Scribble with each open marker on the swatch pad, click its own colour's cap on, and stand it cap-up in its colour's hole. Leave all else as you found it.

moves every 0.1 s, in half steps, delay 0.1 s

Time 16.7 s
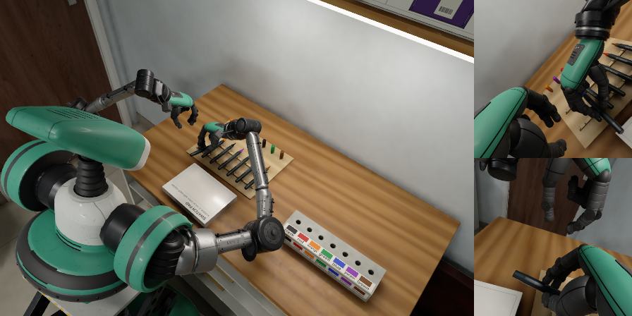C549 R476720455460591492442481579008t515534624i524557626m507558625r490542556l478542551e522716365 L461701469500600500416500445025t515473624i523434625m507433625r490460566l479461559e371698473

R512480375488520532500 L595526528502506499500
R513482377489520527500 L597526523502506499500
R513486381488518526500e502440340 L593526520502506499500
R508492408489512519500 L574520516
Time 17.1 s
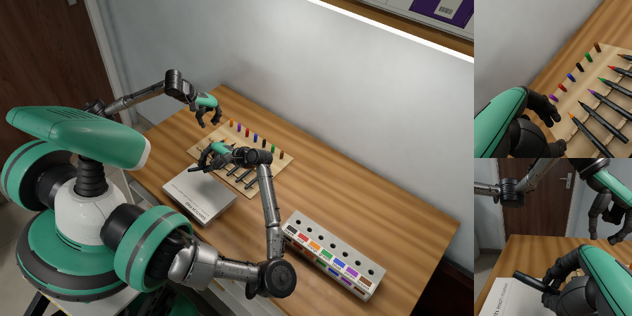C549 R477716429440580494460476588008t515534624i524557626m507558625r490542556l478542551e526715334 L481706475499600499414499449025t515473624i523434625m507433625r490460566l479461559e385698471

R504496438491508513500 L551516509501502497500
R504498456493506510500 L539512508501502497500
R503500459493504508500e494380441 L536514507
R503502459493504508500e488330455 L540512506501502497500
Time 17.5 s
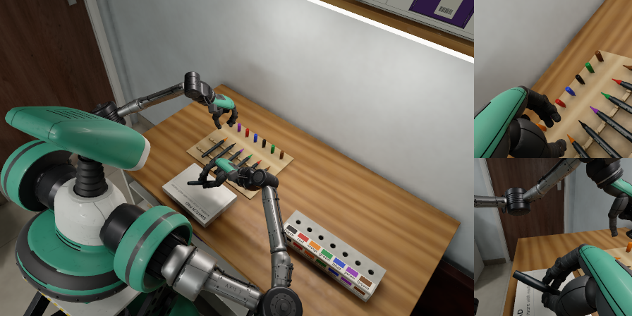C549 R478714415432573495469478592008t515534624i524557626m507558625r490542556l478542551e525701313 L493710477499600499413499451025t515473624i523434625m507433625r490460566l479461559e395697468

R505510463493508508500e478348466 L557520509501504497500
R507518468493510510500e475410474 L580530515502504499500
R508512479e484464481 L590538518502504499500
R504506489 L587544517502504499500e569470454
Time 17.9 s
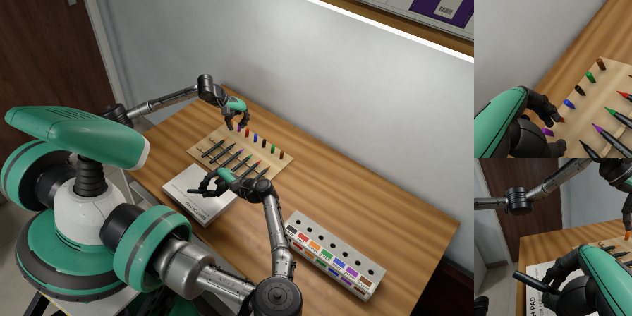C549 R479716407428569495475480595008t515534624i524557626m507558625r490542556l478542551e521673305 L505715480500600499412499453025t515473624i523434625m507433625r490460566l479461559e404695463

L568536517e554464459
L545524516501502497500e541470465
L524512509e522484481
R500500500t503516495r500501500 Le506496495
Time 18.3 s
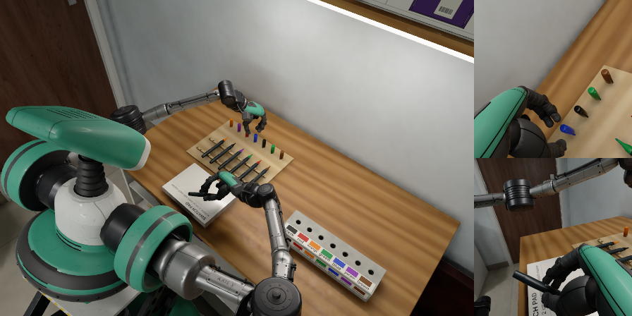C549 R480717406427568495476481595008t515534624i524557626m507558625r490542556l478542551e521671305 L520723483499600499410499455025t515473624i523434625m507433625r490460566l479461559e417689454

hold
R500498500500502500500
hold
hold
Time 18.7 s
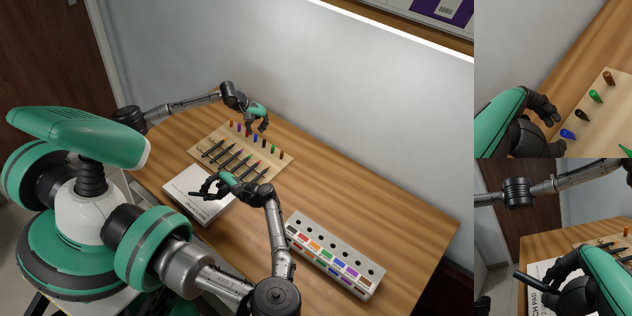C549 R480717406427568495476481595008t515534624i524557626m507558625r490543556l478542551e520671305 L521723483500600500410500456025t515473624i523434625m507433625r490460566l479461559e418689453

R498512501499502498500e502510499 L500514500
R498524501498504496500e501514497 L499530498e494504505
R498530501497506495500e501512497 L499536498e493502508
R497526504497504495500e502512499 L499530498502498499500t500497500i500501501m500503500e493498508
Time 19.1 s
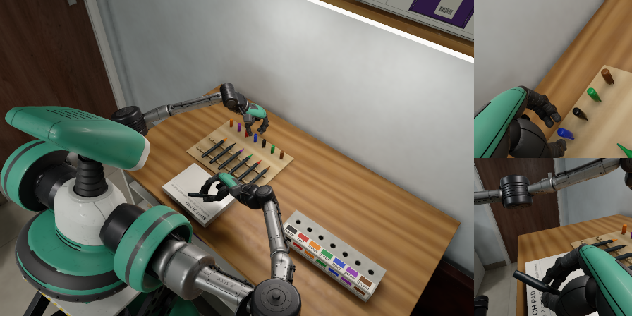C549 R480720406427569496477482596008t515534624i524557626m507558625r490543556l478542551e520673304 L521726483500600500410500456025t515473624i523434625m507433625r490460566l479461559e417689453

R498516519498502496500e512534512 L500520500t500495500i500503501m500505500e495498504
R501506535e521564521 L500508500500500500500t500495500i500504500m500505500e498494501
R504502542 Lt500495500i500506500m500505500
R504500536 Lt500496500i500506500m500505500
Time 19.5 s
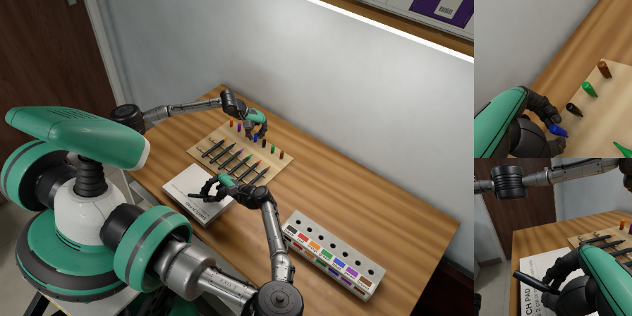C549 R479723409429570497479483596008t516534624i524557626m507558625r490543556l478542551e523680306 L521731483500600500411500455017t515469624i523436626m507438625r490460566l479461559e416689454

R496500506 Lt500496500i500506500m500506500
R490500474 Lt500495500i500506500m500506500
R487500458 Lt500500499i500501500m500503500
R489500463 Lt500495498i500503498m499502498
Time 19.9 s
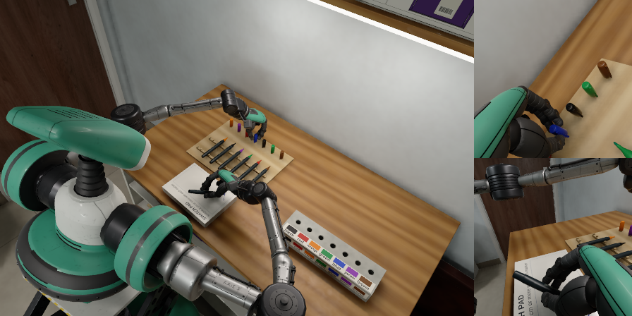C549 R479724411429570497479483596008t516534624i524557626m507558625r490543556l478542551e524684307 L521731483500600500411500455009t515466625i524442626m507443626r490460566l479461559e416688454

R496500495 Lt501490496i499505497m499503497r500500497l500500498
R502502528 L499496498t501487496i499507497m499505497
R504502542 L500482500t502489497r500500497l501500497
R503496539 L500464500i498507498r500500497e500470500
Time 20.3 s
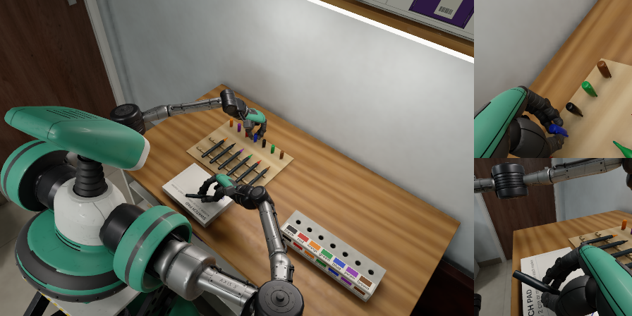C549 R478724410429571497479483596008t516534624i525557626m507558625r490543556l478542551e523680307 L521730483500600500411500455006t515464624i524442625m506444625r490460564l479461558e416688454

R502480523504500498500 L498456501l501499498e502460499
R501464511508498494500 L498456501r500500497l500500498
R509462509521492484500 L497474499
R518470514536486472500 Lm500503499r500499497l500500498
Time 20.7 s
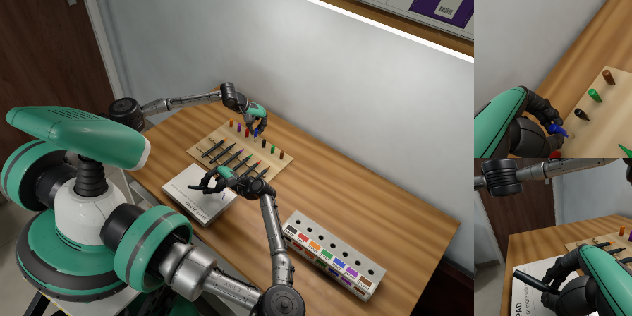C549 R479721415430572498478481596008t516534624i525557626m507558625r490543556l478542551e525692310 L521723483500600500411500455006t515464624i524442626m506445625r490460561l479460555e416682454

R526482519546480465500 L500500500
R531488519551478463500 L501496497
R534492517552480460500 L499482489500504500500i499508497r500499498l500499498
R536496512549482459500e498464490 L497466475500506500500
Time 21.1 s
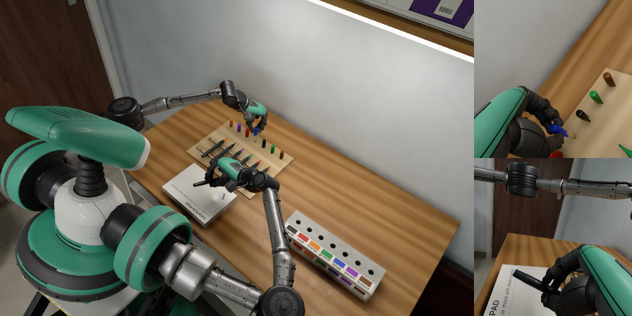C549 R484716419447584514460461583008t516534624i525557626m507558625r490543556l478542551e525694311 L521722483500600500411500455006t515464624i524442626m506445625r490459558l479460553e416682454

R536496507549484457500e493428481 L495450452501510502500e487468506
R537496503550486457500e486408475 L492444431501514502500t501492498i498507498m500502499r500499499l500499499e484458508
R534496497549488455500e479418474 L489440419500516500500t501493498i498506498m500501499e485460509
R539494493549492453500e474450468 L488442417498514501500r499499499e486468504
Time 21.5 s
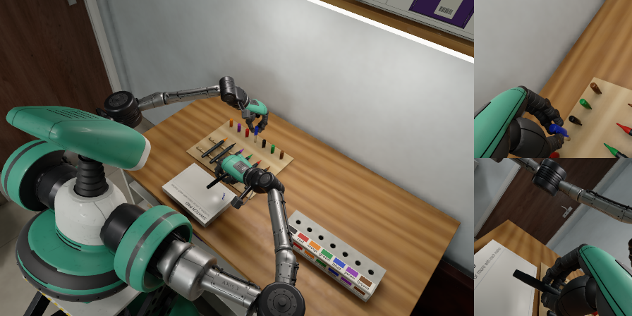C549 R493716422470587540437451561008t516534624i525557626m507558625r490543556l478542551e524681307 L520713474500600501408500462006t515464624i524442625m506445625r490458557l478459551e414676455

R535496490546494456500e474474464 L490448423498514501500e492472502
R532494487542494458500e473496462 L492448426498514501500
R527494483539496460500e472514458 L492452431498512501500
R524490480538496462500e470526454 L491452434500512500500t502493498e498464490
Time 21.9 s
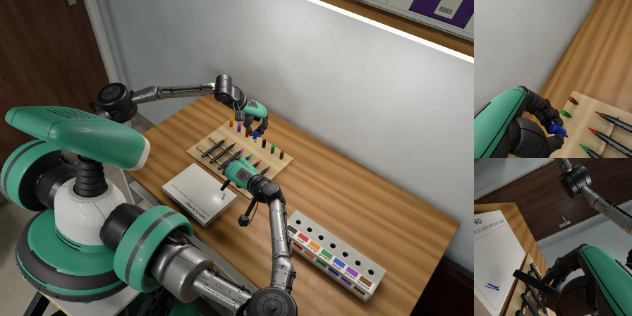C549 R501714421494575566420457542008t516534624i525557626m507558625r490543556l478542551e518674300 L518701457500600500404500471006t515464624i524442626m506445625r489458556l478459551e412670456

R522490476538498462500e466534456 L491454434500512500500e494450487
R522490472540498459500e459542451 L489448430500512500500e493444481
R522488467545498455500e451552448 L488446422498514501500e494454478
R521482464547496454500e443558449 L486444418500514500500e494450478
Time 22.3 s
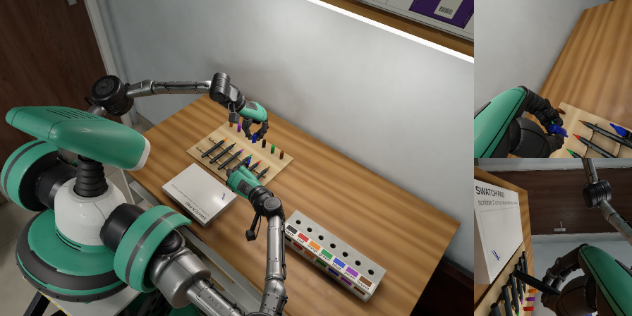C549 R507711417511553584409471530008t516534624i525557626m507558625r490543556l478542551e511681290 L516691443500600501402500480006t515464624i524442626m506445625r489458556l478458551e411661453

R515482462545496455500e442568456 L486452423500512500500e496460478
R508484470536496463500e452564469 L489462439500510500500e500470480
R504490480524496476500e468552484 L493474457
R502496490511498486500 L496486478498504501500
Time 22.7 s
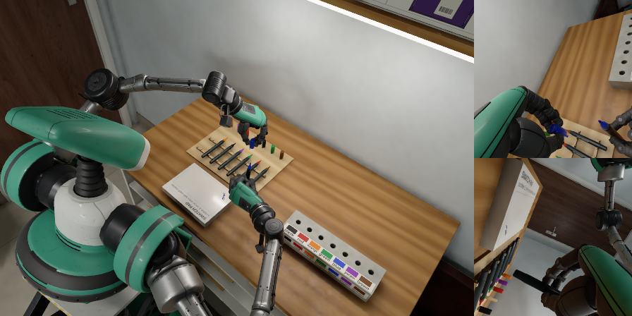C549 R511707410520519596403492522008t516534624i525557626m507558625r490543556l478542551e499694281 L514681428500600501401500489006t515464624i524442626m506445625r489458556l478458551e410652449

R501500497
hold
hold
B500499499
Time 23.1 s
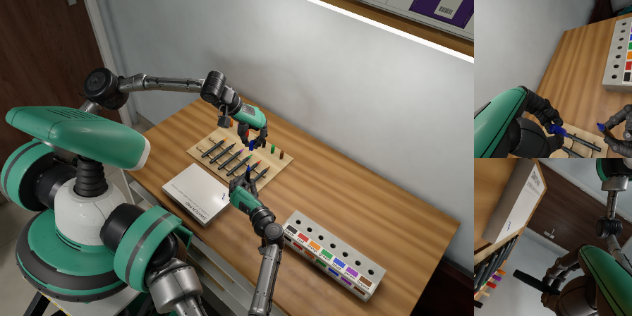C549 R511706409520513597402497521008t516534624i525557626m507558625r490543556l478542551e497698280 L513680425500600500400500490006t515464624i524442626m506445625r489458556l478458551e410651448

B499494489
B499484472
B498474454
B497468444
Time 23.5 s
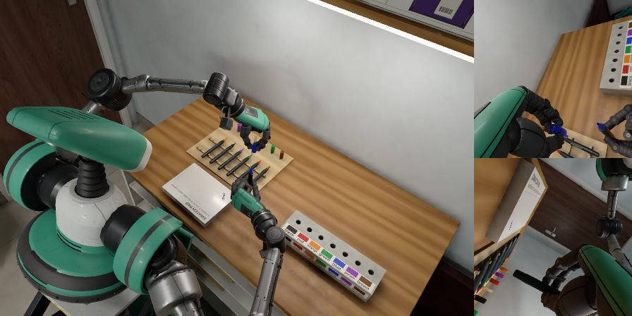C549 R514706405524514596403497525008t516534624i525557626m507558625r490543556l478542551e497697275 L517679420500600500400500494006t515464624i524442626m506445625r489458556l478458551e416651446

B497467442
B498471450
R495496503 B499481466
B499493485
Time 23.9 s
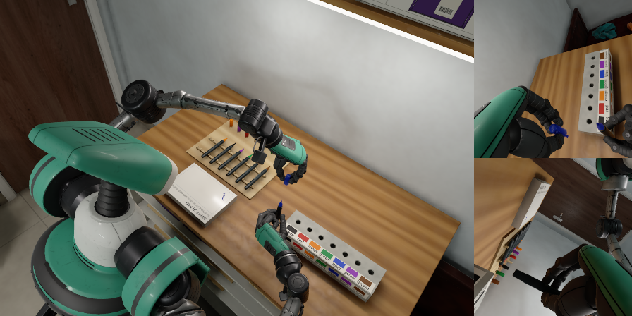C549 R533706376539513591408496539008t516534624i525557626m507558625r490543556l478542551e494697252 L538680390499600500400499510006t515464624i524442626m506445625r489458556l478458551e441651433

hold
L493496508
L498498501499500498500m500501500
hold
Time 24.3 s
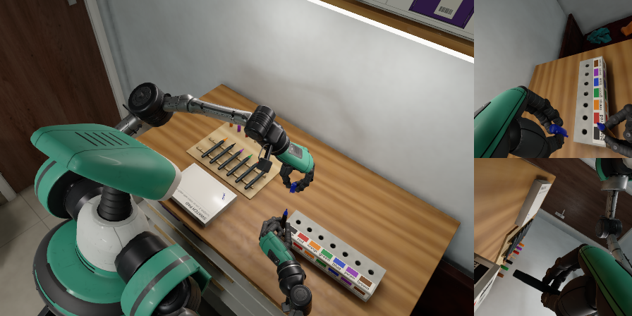C549 R534706372541513590409497542008t516534624i525557626m507558625r490543556l478542551e493697249 L539680387500600500401500512006t515464624i524442626m506445625r489458556l478458551e445651431

hold
hold
hold
R514506516e522508510 L500498500e500502500
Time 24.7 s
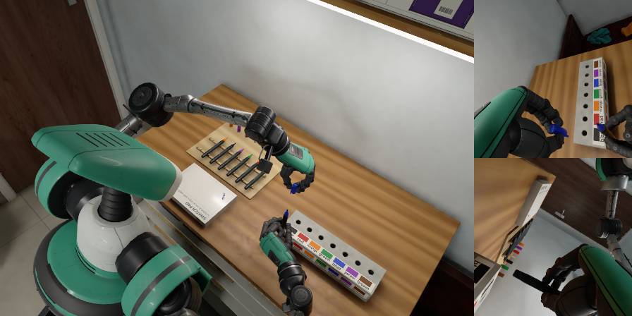C549 R534706372541513590409497542008t516534624i525557626m507558625r490543556l478542551e493697249 L540680386500600500401500512006t515464624i524442626m506445625r489458556l478458551e445651431

R531512529e544514519 L503498496e499492494
R538514535e551516525 Le497488493
R531512529e541512523
R517508517
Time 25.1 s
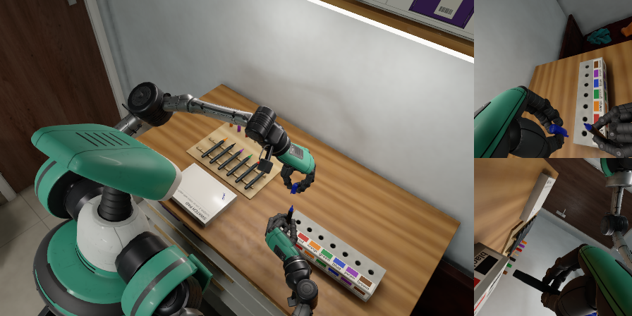C549 R539708377541513590409497542008t516534624i525557626m507558625r490543556l478542551e500700252 L540680386500600500401500512006t515464624i524442626m506445625r489458556l478458551e444650431

R505502506
hold
hold
R500504500497502499500 L503506488499498498500
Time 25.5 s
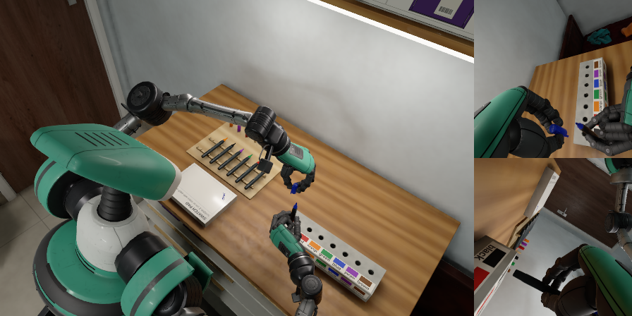C549 R542709379541513590409497542008t516534624i525557626m507558625r490543556l478542551e504700254 L540680386500600500401500512006t515464624i524442626m506445625r489458556l478458551e444650430

R500510500495502498500 L506512475
R499508498495500498500e500500500 L505518473498500496500
Re500502500 L506520480
L502524490
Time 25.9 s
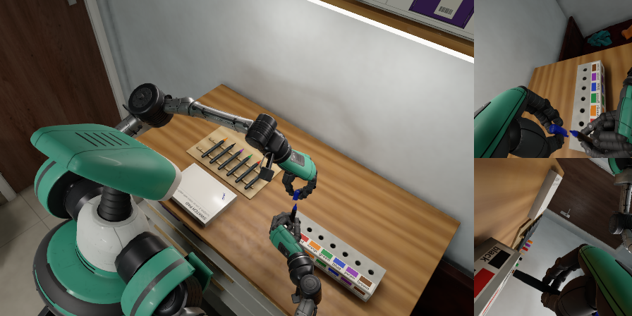C549 R542711379542515590409499542008t516534624i525557626m507558625r490543556l478542551e503700254 L541682382502600499401502512006t515464624i524442626m506445625r489458556l478458551e445650429

L500526496
L499528498
L499528498
L498518501
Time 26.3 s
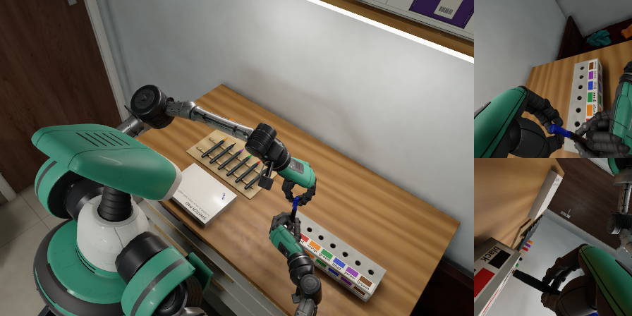C549 R542711379542516590409499542008t516534624i525557626m507558625r490543556l478542551e503700254 L542688381502600499401502512006t515464624i524442626m506445625r489458556l478458551e446652430

L498506501
hold
hold
L500500500t501496499i499503499m500501500
L500502500t499500500i500501500m500501500
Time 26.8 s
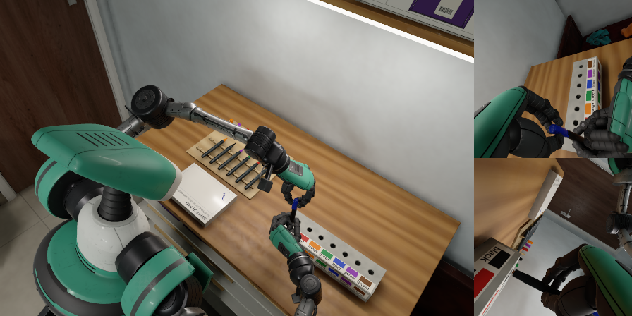C549 R542711379542516590409499542008t516535624i525557626m507558625r490543556l478542551e503700254 L542690381502600499401502512006t515464624i524442626m506445625r489458556l478458551e446653431

L500504500t500501500i500499500m500499500
L500502500t500502500i500498500m500498500
L500482500t500502500i500498500m500497500
L499460498t500503500i500497500m500496500
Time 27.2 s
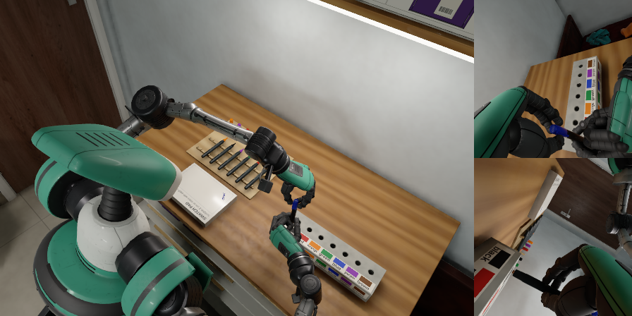C549 R542711379542516590409499542008t516534624i525557626m507558625r490543556l478542551e503700254 L542690381502600499401502512009t515466624i524440626m506444625r489458556l478458551e446653431

L499452498t500508500i500492500m500490500r500500503l500501503
L499456498t501511500i500489500m500486500r500501504
L500472500r500502507l501502506
hold
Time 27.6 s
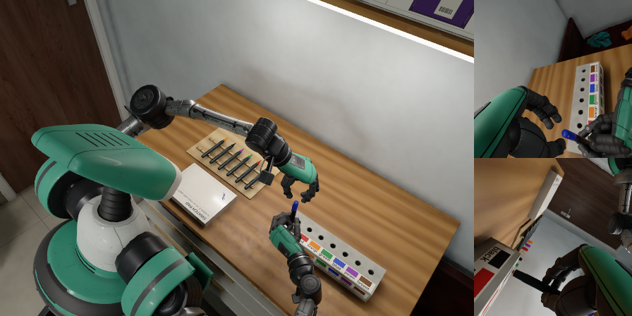C549 R542711379542516590409499542008t516534624i525557626m507558625r490543556l478542551e503700254 L542682381502600499401502512026t515474624i524433626m506434625r489458558l478459553e446651429

Lt500502500r500500504l500500503
Lr500500502l501500502
Li500499500
Lt515494500i501488500m500495501r500500502
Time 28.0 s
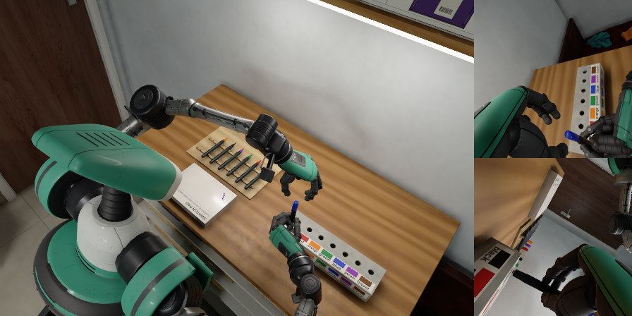C549 R542711379542516590409499542008t516534624i525557626m507558625r490543556l478542551e503700254 L542681381502600499401502512036t515479624i524428626m506428625r490459564l478461558e446651429

Lt540474492i501471497m500478503r500501516l501502505
Lt551453477i502444483m500444495r497476548l497494529
Lt536440461i502446476m499431480r492425549l488461545
Lt501439455i501465478m498447475r493397513l478425525
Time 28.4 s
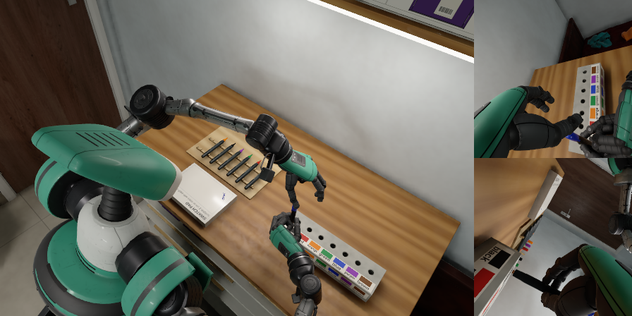C549 R542711379542516590409499542008t516534624i525557626m507558625r490543556l478542551e503700254 L542681381502600499401502512046t564446612i526384618m506387627r489452601l482459578e446651429

Lt488461471i500484486r496421484l483426498
Lt488483487i500492492m499491491l495457485
Lt492496499r500491491l500484488
L500502500501498497500t496498500l501494494
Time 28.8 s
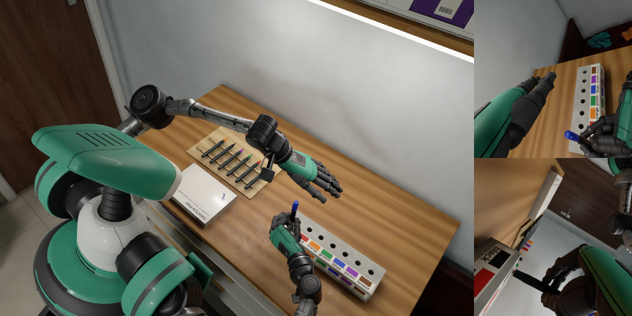C549 R542711379542516590409499542008t516534624i525557626m507558625r490543556l478542551e503700254 L542681381502600499401502512030t559398574i527358598m504348603r483357600l459382590e446651429

L507520506502494486500e487494515
Rt501516494m499495498 L515542508503490474500e481494525
L528564509503484459500e486510531
L539576504503478450500t501500500e502528523
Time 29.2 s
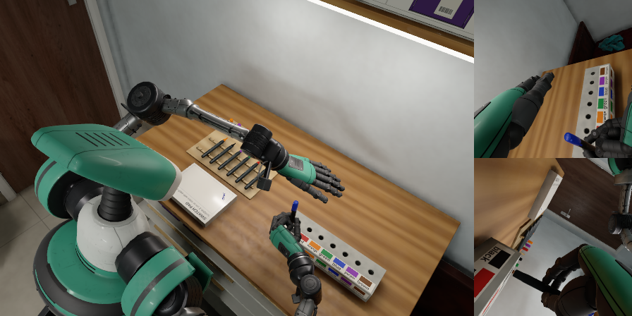C549 R542710379542516590409499542008t515535624i525557626m506558625r490543556l478542551e503700254 L545686382515599501401515506030t556396575i527357597m504347602r482355597l460378585e444650431

L542578491503468454500e529552502
Re501500502 L541566483500458462500t499500500e552570478
R500504500e501508502 L530554484499458474500t497499500e550576470
R501508502498500501500e501510502 L517546490499468485500e538562473
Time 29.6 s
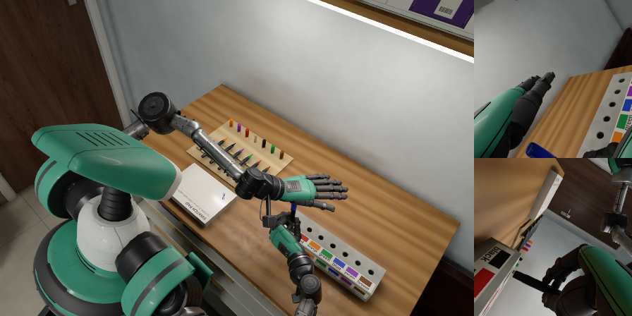C549 R542711379542516590409499542008t515535624i525557626m506559625r490543556l478542551e504700254 L554701381542590510411543483030t557397574i527357597m504347602r482355597l460378585e449660432

R501508502 L506538495501482493500t499499500e524548485
L502530499t501500500e512536497
L500528500e505538506
Rt503515495i498490496m500494497 L499530498t499500500e505544506
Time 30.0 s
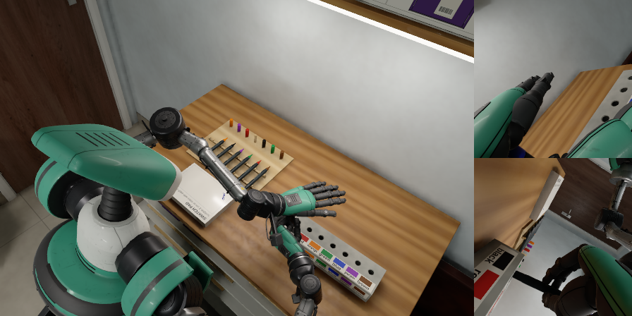C549 R542712379542517589409499542008t515535624i524557626m506559625r490543556l478542551e504701254 L556709380545588515416547473030t555396574i527357597m504347602r482355597l460378585e454671429

L499532498t500500499e503548507
L499538498t501500500e503548505
L503538501t501500500e501540506
Le502526504
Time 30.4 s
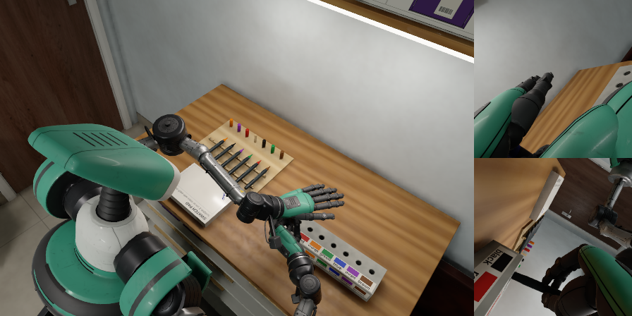C549 R542712379542516589410499543008t515534624i525556626m506558625r490543556l478542551e504701254 L555711380544588516415547474030t556396574i527357597m504347602r482355597l460378585e455678430

L505536502498500496500
Lt501501500
R498500501t504517494i498492497
L508534503t499500500
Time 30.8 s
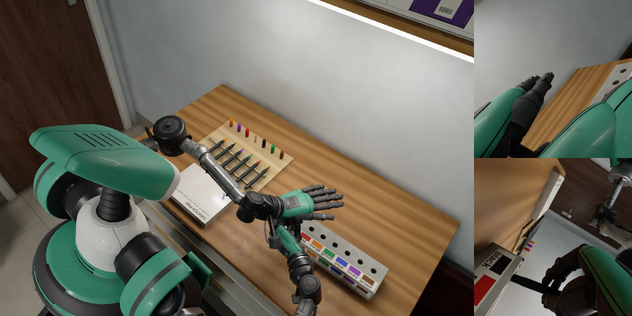C549 R542712379542516589410499543008t515533624i525555625m506558625r490543556l478542551e504701254 L555711380543589515415545474030t556396574i527357597m504347602r482355597l460378585e455679430

Lt499500500
hold
Ri498495498m499495498
L508530503
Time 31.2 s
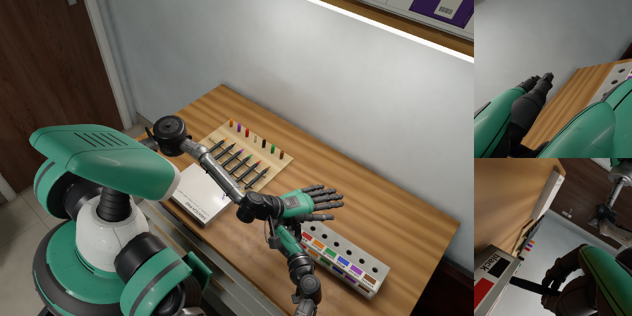C549 R542712379542516589410499543008t515532625i524554625m506557625r490543556l478542551e504702254 L555711380543589516415546474030t555396574i527357597m504347602r482355597l460378585e455679430

L508512503
Ri499496499m500496498 L508490503
R496494500t505519494 L499464498
R497488499t505519494m500495498 L481440491499504494500e488470512
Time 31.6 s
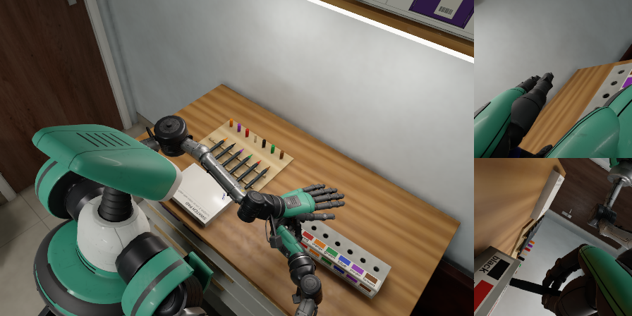C549 R542712379542517589409499542008t514534624i524554625m506559625r490543556l478542551e504702254 L556710380543589515415546474030t555396574i527357597m504347602r482355597l460378585e455679430

R513484494500502500500t504517494i498493497m500493497e499510503 L441438477498510496500e477442522
R532484487500506500500t502516495i498491497e498522505 L408448464499514498500e466434531
R553486477502510499500t502515495e496524506 L395456461500514500500e461422529
R563490470502510499500e499514503 L400460465501514502500e455412521
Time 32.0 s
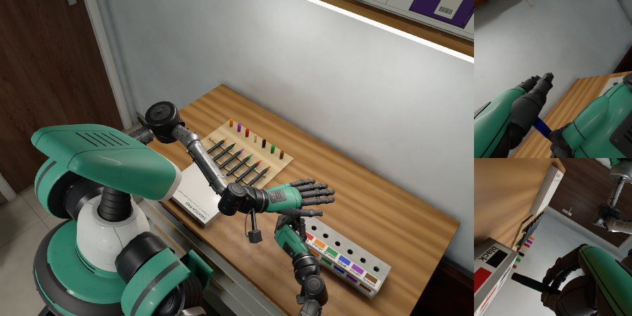C549 R546709377544516588411499545008t517535624i524557626m506559625r490543556l478542551e503704255 L542698374547588511415548480030t555396574i527357597m504347602r482355597l460378585e451670434

R570492465500512500500e501506502 L422468475499512503500e460432514
R569496463500512500500 L445478482499508503500
R571498462500514500500 L472488491
R571502462500514500500
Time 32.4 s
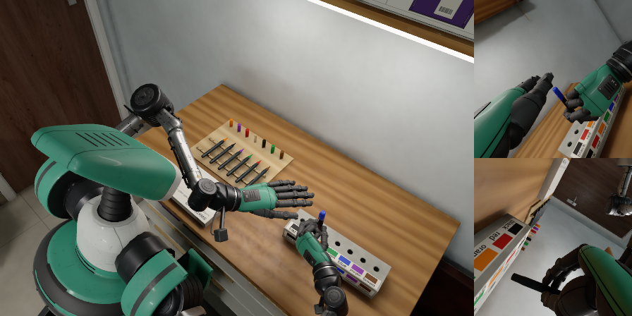C549 R561707370551516585414499552008t517535624i524557626m506559625r490543556l478542551e504706255 L527691369547588508414548486030t555396574i527357597m504347602r482355597l460378585e443657438

R569504463500514500500
R565506465498514501500
R552508469498512501500
R535508477500508500500
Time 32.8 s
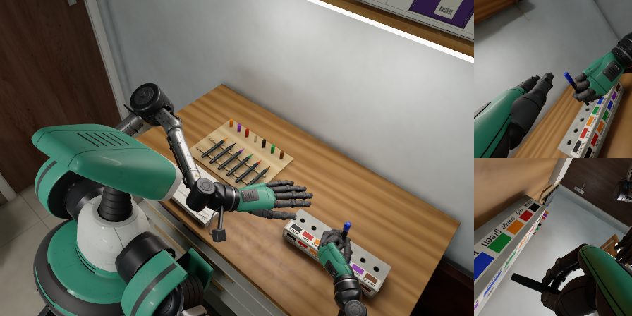C549 R576708362559517579420499560008t517535624i524557626m506559625r490543556l478542551e505705256 L527691369547588508413547486030t555396574i527357597m504347602r482355597l460378585e443657438

R518506487t501515495
R507502497500502500500
hold
R498500501
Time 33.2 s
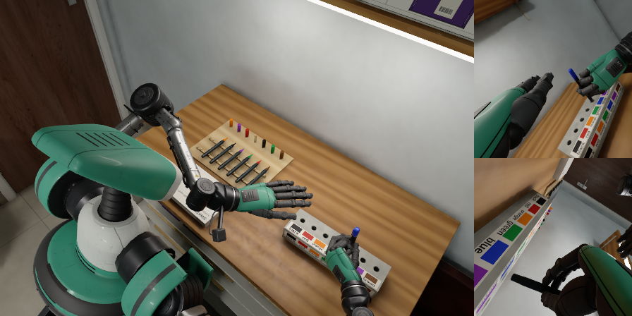C549 R579709360561516578421498562008t516535624i524556626m506559625r490543556l478542551e505705256 L527691369547588508413547486030t555396574i527357597m504347602r482355597l460378585e443657438

hold
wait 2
R498502501
hold
hold
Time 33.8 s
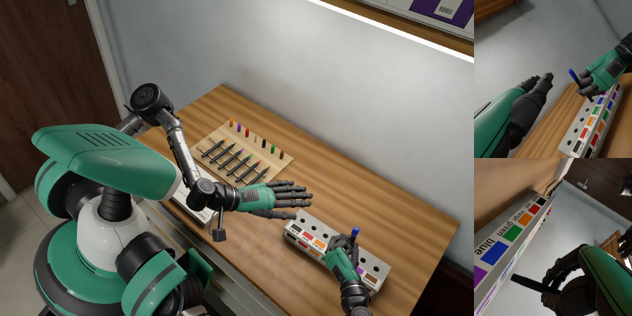C549 R579710360561516578422499562008t516535624i524556626m506559625r490543556l478542551e505705256 L527691369547588508413547486030t555396574i527357597m504347602r482355597l460378585e443657438

hold
R508496503495498509500
R518492505492496515500
R521492508491496518500
R519496507490496516500t500515495i498492497m499492497
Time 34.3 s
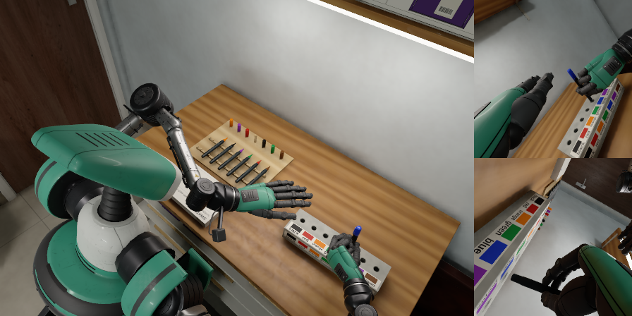C549 R581709360559522578421496561008t516535624i524556626m506559625r490543556l478542551e508703257 L527691369547588508413547486030t555396574i527357597m504347602r482355597l460378585e443657438

R511498504493498510500
hold
hold
R499506498 L502502523499498503500
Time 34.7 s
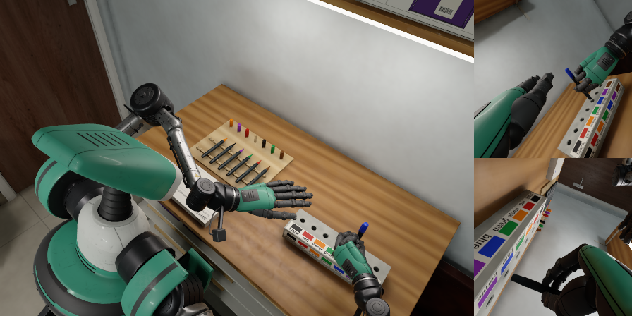C549 R583709361555530578420493560008t515535624i524556626m506558626r490543556l478542551e512699259 L527691369547588508413547486030t555396574i527357597m504347602r482355597l460378585e443657438

R499512498502502499500 L506506550496494506500
R497516499 L502508581495490509500
R498516501 L493510598494488511500e453508551
R498518501 L482508608493488514500
